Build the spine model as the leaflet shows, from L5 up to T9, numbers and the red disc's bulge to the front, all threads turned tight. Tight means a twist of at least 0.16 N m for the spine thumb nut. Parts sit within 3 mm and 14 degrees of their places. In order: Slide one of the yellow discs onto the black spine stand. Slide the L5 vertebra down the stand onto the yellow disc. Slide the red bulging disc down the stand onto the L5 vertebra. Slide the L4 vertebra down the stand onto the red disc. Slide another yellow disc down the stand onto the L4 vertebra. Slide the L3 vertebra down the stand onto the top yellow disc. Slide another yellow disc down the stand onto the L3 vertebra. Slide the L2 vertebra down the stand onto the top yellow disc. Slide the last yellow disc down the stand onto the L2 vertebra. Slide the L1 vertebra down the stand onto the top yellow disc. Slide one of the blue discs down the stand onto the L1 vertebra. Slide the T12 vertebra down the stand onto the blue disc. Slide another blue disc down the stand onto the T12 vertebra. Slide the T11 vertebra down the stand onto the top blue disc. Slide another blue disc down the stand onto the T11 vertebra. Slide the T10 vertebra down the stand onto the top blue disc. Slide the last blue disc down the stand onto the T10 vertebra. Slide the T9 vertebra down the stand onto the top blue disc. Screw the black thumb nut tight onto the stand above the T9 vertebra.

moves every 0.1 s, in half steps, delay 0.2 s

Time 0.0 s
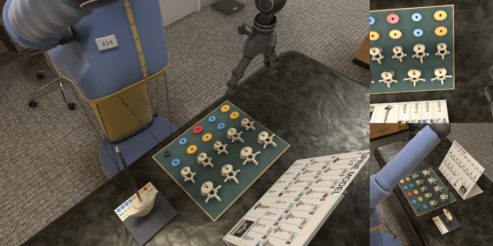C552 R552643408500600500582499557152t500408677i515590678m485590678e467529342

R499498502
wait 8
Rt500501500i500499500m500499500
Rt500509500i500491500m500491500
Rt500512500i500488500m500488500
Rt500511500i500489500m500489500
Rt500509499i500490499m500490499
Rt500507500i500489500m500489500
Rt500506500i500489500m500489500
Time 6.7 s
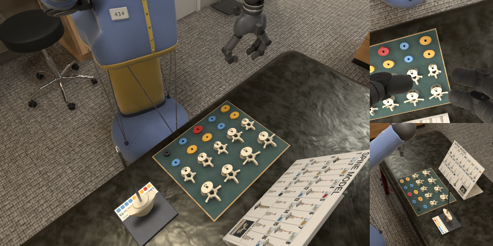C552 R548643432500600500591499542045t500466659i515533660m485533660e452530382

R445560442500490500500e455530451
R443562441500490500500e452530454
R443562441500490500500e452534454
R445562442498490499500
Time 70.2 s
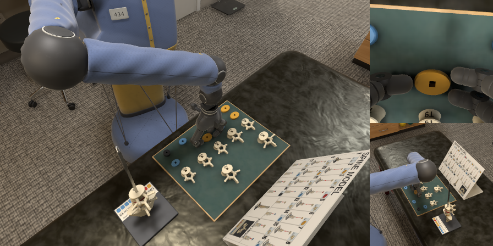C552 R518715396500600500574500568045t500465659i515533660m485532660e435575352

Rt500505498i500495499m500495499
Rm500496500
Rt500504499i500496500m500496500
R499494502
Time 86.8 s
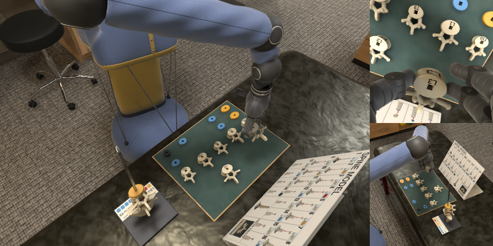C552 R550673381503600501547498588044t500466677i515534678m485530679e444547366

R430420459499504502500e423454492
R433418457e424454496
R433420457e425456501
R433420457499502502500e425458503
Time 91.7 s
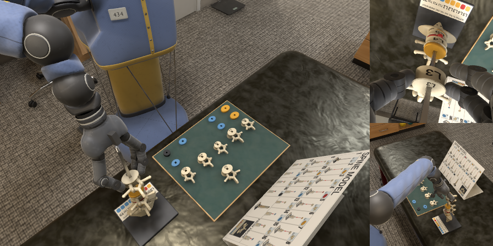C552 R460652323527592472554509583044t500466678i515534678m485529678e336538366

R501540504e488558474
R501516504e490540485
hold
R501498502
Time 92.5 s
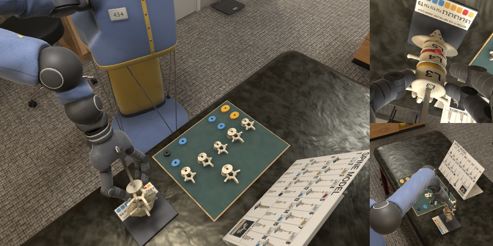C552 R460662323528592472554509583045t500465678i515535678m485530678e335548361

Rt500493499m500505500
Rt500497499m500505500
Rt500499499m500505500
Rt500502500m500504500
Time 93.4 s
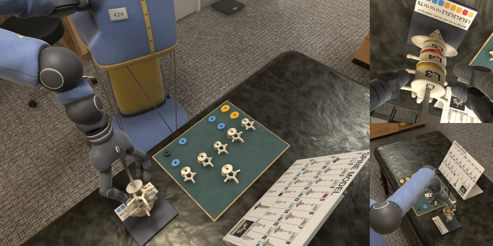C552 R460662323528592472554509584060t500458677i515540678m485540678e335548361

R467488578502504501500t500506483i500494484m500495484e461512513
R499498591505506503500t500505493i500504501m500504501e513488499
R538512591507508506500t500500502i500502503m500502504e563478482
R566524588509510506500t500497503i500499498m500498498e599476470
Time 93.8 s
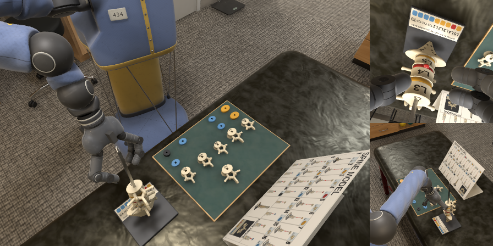C552 R454661338527592473556508582048t500464661i515534662m485535662e329550362

R575528584509512506500t500498498m500496494e618478469
R573526584509512506500t500502494i500497495e619482472
R570526585509510505500t500502496i500501500m500502500e620488478
R572526586509510505500t500504496i500499500m500499500e621492482
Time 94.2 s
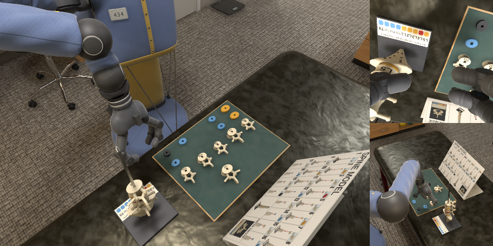C552 R469667356520595476563506578048t500463661i515533661m485533661e354544356

R575526584509510505500t500500501m500501500e624498485
R575526584509510505500t500499503i500497499m500498499e623504489
R573524582509510505500t500501502i500496498m500497498e621506497
R573526584509510505500t500499499i500500499m500501500e618514500
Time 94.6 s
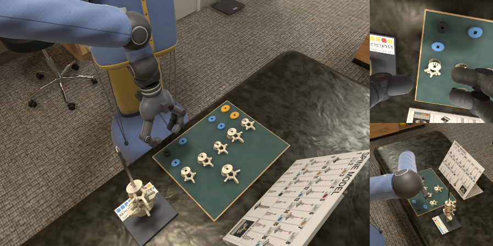C552 R485673374515597481569504572046t500465660i515533661m485534661e383542353

R573526584507512504500t500501498m500500499e617520502
R573526584507512504500m500501500e616522508
R573526584509510505500e610522513
R573528584510510503500e609526519
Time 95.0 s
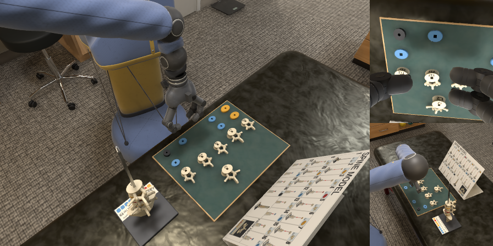C552 R501679392510598485575503566045t500465659i515532660m485533660e411544355

R572528581507510504500
R572526581507510504500
R573526584510512503500
R573526584510512503500e594538529
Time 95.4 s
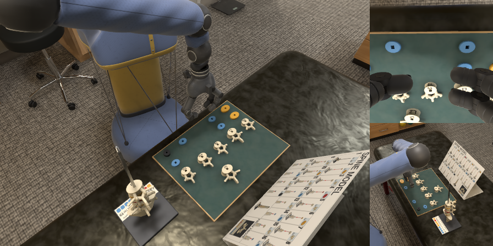C552 R516686410505599491580502560045t500465659i515532660m485533660e436550360

R573528584509510505500e594536535
R573526582507510504500e588540536
R562524570506510502500e571540529
R547518556506508502500e553532525
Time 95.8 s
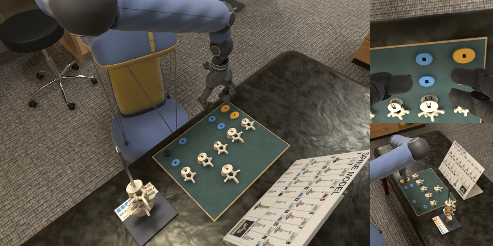C552 R532692428501600497585501553045t500465659i515532660m485533660e457558368

R527508532
hold
hold
hold
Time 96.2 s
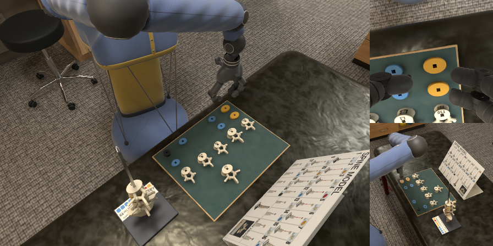C552 R539695435500600499587501550045t500465659i515532660m485533660e465562372

hold
hold
R501510502500486500500
R504520501500472500500
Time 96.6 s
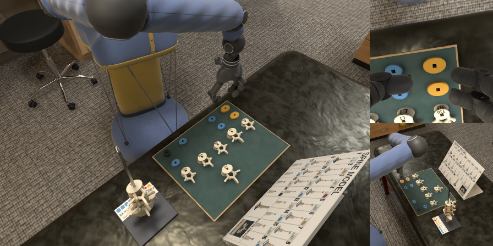C552 R539695435500600500587500550045t500465659i515532660m485533660e465562372

R506526502500466500500
R504528501500464500500
R504528501500462500500e511506505
R504530501500464500500e512506507
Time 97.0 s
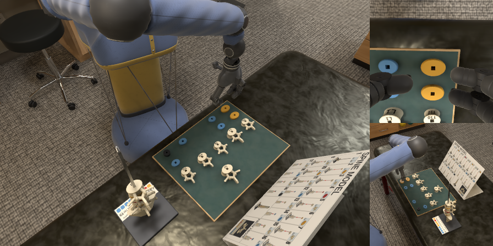C552 R540700435500600500572500569045t500465659i515532660m485533660e467564373

R502540501500476500500e514520504
R501550502500490500500
R499550502
R499540502
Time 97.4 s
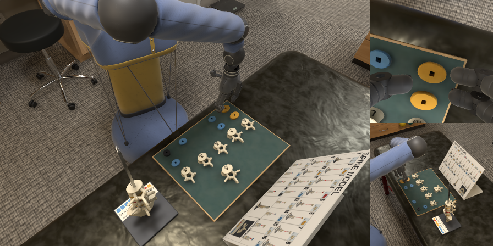C552 R540709435500600500558500581045t500465659i515532660m485533660e470568374

R499522502
R499506502499498498500
hold
R500498500500500500500t500502499i500499500m500498500
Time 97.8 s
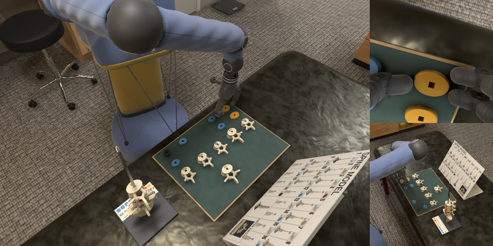C552 R540715435500600500558500582045t500466659i515532660m485533659e472572374

Rt500503499i500498500
Rt500502499i500499500
Rt500504501i500497501m500497501
Rt500505501i500496501m500496501
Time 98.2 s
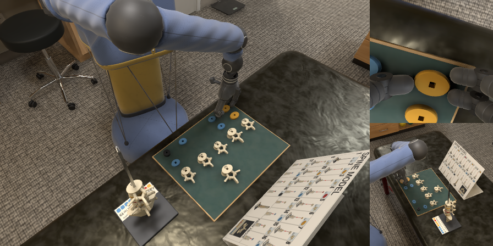C552 R540715435500600500558500582041t500468658i515531659m485531659e471572374

Rm500496501
R499500502t500498500i500495500m500501500
Ri500495500
Rt500500499i500499500m500499500
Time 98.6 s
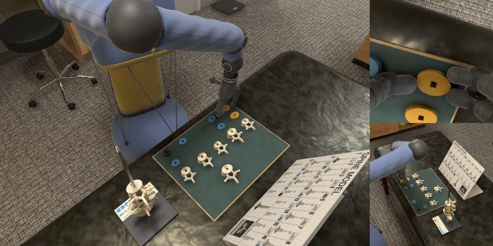C552 R540715435500600500558500582036t500470659i515527660m485530660e471572374

Rt500504498i500500499m500497499
Rt500506498i500500499m500496499
Rt500506498i500498499m500495499
Rt500504499m500496499
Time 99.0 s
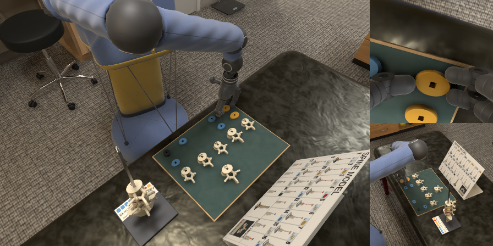C552 R540715435500600500558500582035t500470658i515526660m485530660e471572374

hold
Rm500495499
R499496502
R499486502
R500472500t500504498
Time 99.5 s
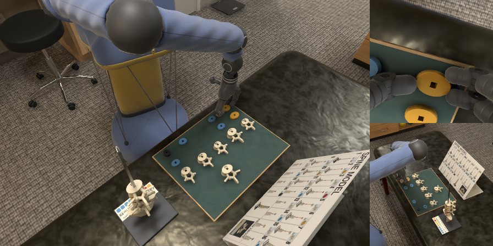C552 R540715435500600500558500582035t500471658i515526660m485530660e471572374

R502450501i500497499e487464501
R499438502e483454502
R499456504
hold
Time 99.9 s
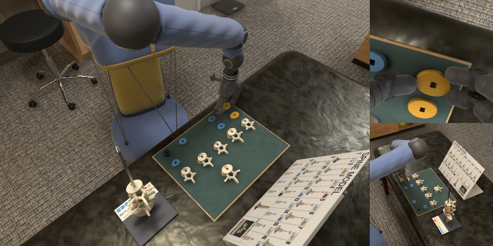C552 R540707435501600500558500582035t500471658i515526660m485530660e469565374

hold
hold
hold
hold
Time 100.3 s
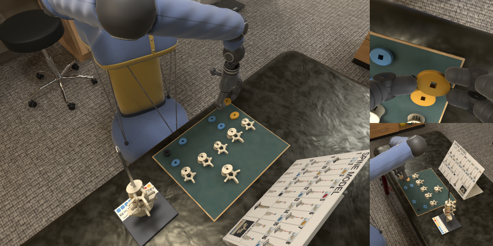C552 R540704435500600500558500582035t500471658i515525660m485530660e469564374

R498498501
hold
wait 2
R483472477
R467446452
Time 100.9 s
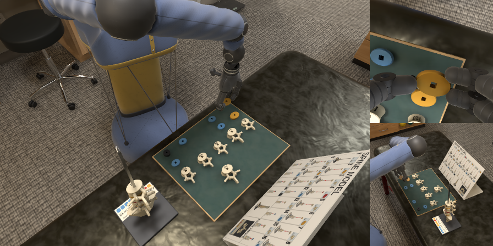C552 R540704435500600500558500582035t500471658i515525660m485530660e468564374

R456430439
R454428438e417446470
R455424436e414444473
R457426437e415448477
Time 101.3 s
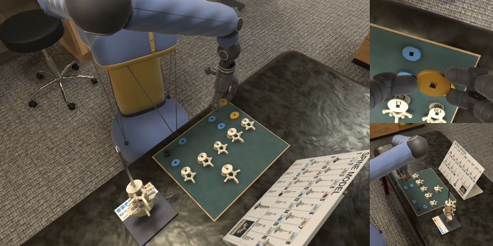C552 R531691423501600500558500582035t500471658i515525660m485530660e453554368

R455428436e414452479
R455428436e415454484
R455426434e414454488
R457426437e415456492
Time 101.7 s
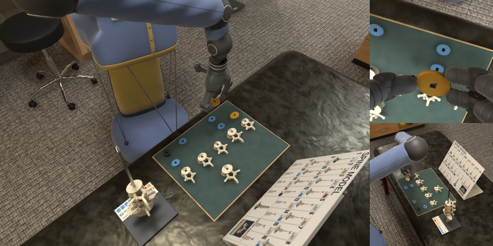C552 R522675409501600500558500582034t500471658i515525660m485530660e433542363

R457426437e418458497
R457428437499498502500e419460499
R457428437e421464502
R457426437e422466506
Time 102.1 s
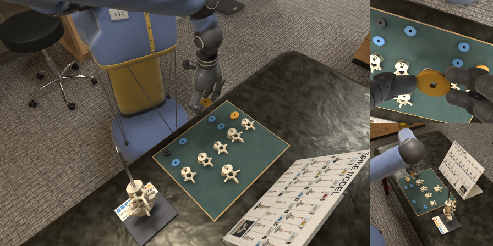C552 R512659394501600500557500582034t500471658i515525660m485530660e414532362

R455426436e425466509
R454426438e430466513
R457426437e434468514
R459428437e440472517
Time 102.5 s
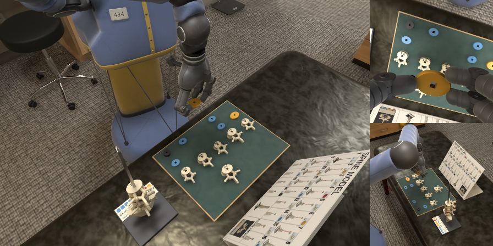C552 R501643380501600500557500582034t500471658i515525660m485530660e397525365

R457426437499500502500e443472518
R457426437e447472519
R457426437e455456536
R457428437e462444548
